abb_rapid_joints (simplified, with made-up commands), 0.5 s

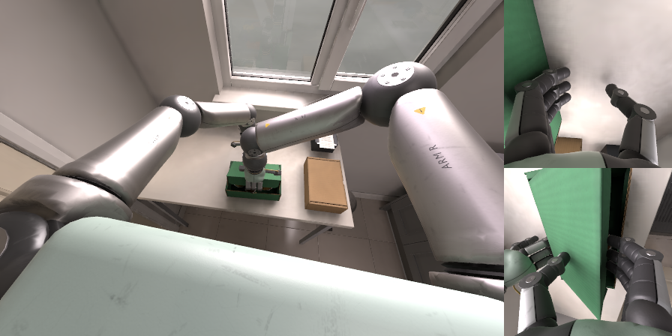R joints 97 -6 -123 97 -58 -12 6, 474 67 126, 26 3 -97, -96 -10 -26, 56, tips 0 -37 145, 23 36 146, 0 36 146, -23 36 147. L joints 79 6 -125 45 -49 21 -36, 645 104 26, 0 -14 -99, 100 9 -1, 55, tips 0 37 145, 23 -35 147, 0 -35 147, -23 -35 147. Torso joints 899. Base. Head 11 58. Camera 125 14 761, 52 10 -85, 19 -98 0
T_ROB_R: MoveAbsJ [96.5,-5.7,-122.8,96.8,-57.5,-12.5,5.7], v10, fine, tool0;
T_ROB_R: g_MoveTo 55.6;
T_ROB_R: Set_thumb [0.0,-37.5,144.5];
T_ROB_R: Set_index [23.0,36.2,146.1];
T_ROB_R: Set_middle [0.0,35.8,146.3];
T_ROB_R: Set_ring [-23.0,35.8,146.5];
T_ROB_L: MoveAbsJ [78.8,6.4,-124.8,45.3,-49.0,20.8,-35.5], v10, fine, tool0;
T_ROB_L: g_MoveTo 54.6;
T_ROB_L: Set_thumb [0.0,37.4,144.9];
T_ROB_L: Set_index [23.0,-35.1,146.8];
T_ROB_L: Set_middle [0.0,-34.9,146.6];
T_ROB_L: Set_ring [-23.0,-35.0,146.8];
Set_torso [898.6];
Set_base [0.0,0.0,0.0];
Set_head [10.7,57.5];

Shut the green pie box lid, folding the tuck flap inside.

T_ROB_R: MoveAbsJ [94.6,-5.5,-123.2,94.7,-56.8,-8.5,3.7], v50, fine, tool0;
T_ROB_R: g_MoveTo 44.8;
T_ROB_R: Set_thumb [0.0,-33.4,144.6];
T_ROB_R: Set_index [23.0,35.1,145.8];
T_ROB_R: Set_middle [0.0,34.2,145.9];
T_ROB_R: Set_ring [-23.0,33.6,145.8];
T_ROB_L: MoveAbsJ [79.1,6.8,-124.6,46.1,-49.0,20.3,-35.4], v10, fine, tool0;
T_ROB_L: g_MoveTo 56.9;
T_ROB_L: Set_thumb [0.0,36.9,144.4];
T_ROB_L: Set_index [23.0,-35.2,147.3];
T_ROB_L: Set_middle [0.0,-37.5,146.6];
T_ROB_L: Set_ring [-23.0,-37.0,145.8];
Set_torso [896.8];
Set_base [-0.1,-0.1,0.0];
